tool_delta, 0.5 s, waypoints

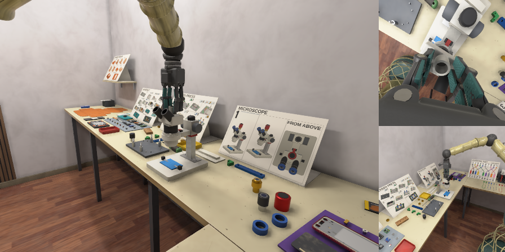R -64 125 786, 0 100 1, 83 1 -56, 41. Base. Camera 393, 0 25 97, 100 -2 0

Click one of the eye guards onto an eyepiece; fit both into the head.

R498550470500501521511 B500500500
